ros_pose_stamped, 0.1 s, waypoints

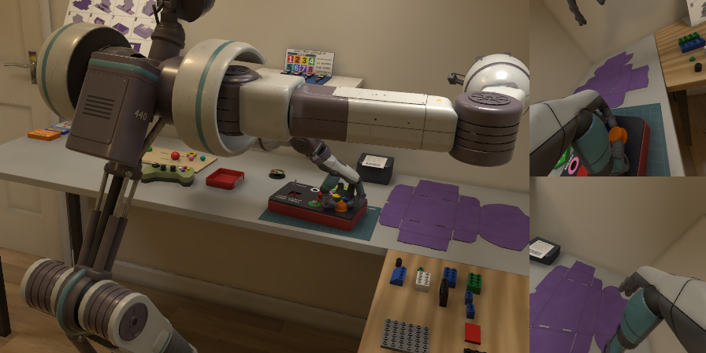R 714 -635 282, 0 1 -100, 99 -16 0, 119, tips 21 -14 152, 30 130 154, 6 130 155. L 580 -290 49, 1 1 -100, -65 76 0, 15, tips 25 -33 133, 26 -81 134, 9 -56 79. Base. Camera -881 -785 729, 83 43 -36, 48 -88 5
right_pose: {position: {x: 0.7135, y: -0.6346, z: 0.2823}, orientation: {x: -0.762, y: -0.647, z: -0.001, w: 0.002}}
right_gripper: {position: 0.1190}
right_thumb: {thumb_x: 0.0213, thumb_y: -0.0136, thumb_z: 0.1519}
right_index: {index_x: 0.0299, index_y: 0.1296, index_z: 0.1536}
right_middle: {middle_x: 0.0058, middle_y: 0.1303, middle_z: 0.1545}
left_pose: {position: {x: 0.5798, y: -0.2896, z: 0.0486}, orientation: {x: -0.347, y: 0.938, z: 0.001, w: 0.005}}
left_gripper: {position: 0.0151}
left_thumb: {thumb_x: 0.0251, thumb_y: -0.0331, thumb_z: 0.1330}
left_index: {index_x: 0.0260, index_y: -0.0810, index_z: 0.1344}
left_middle: {middle_x: 0.0089, middle_y: -0.0561, middle_z: 0.0788}
base: {forward: 0.0000, left: 0.0000, turn_left: 0.000}

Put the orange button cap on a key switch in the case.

right_pose: {position: {x: 0.7137, y: -0.6341, z: 0.2820}, orientation: {x: -0.762, y: -0.647, z: -0.001, w: 0.002}}
right_thumb: {thumb_x: 0.0212, thumb_y: -0.0135, thumb_z: 0.1519}
left_pose: {position: {x: 0.5801, y: -0.2898, z: 0.0486}, orientation: {x: -0.347, y: 0.938, z: 0.001, w: 0.006}}
left_gripper: {position: 0.0178}
left_thumb: {thumb_x: 0.0251, thumb_y: -0.0300, thumb_z: 0.1337}
left_index: {index_x: 0.0255, index_y: -0.0832, index_z: 0.1348}
left_middle: {middle_x: 0.0089, middle_y: -0.0562, middle_z: 0.0788}
base: {forward: 0.0000, left: 0.0001, turn_left: 0.000}
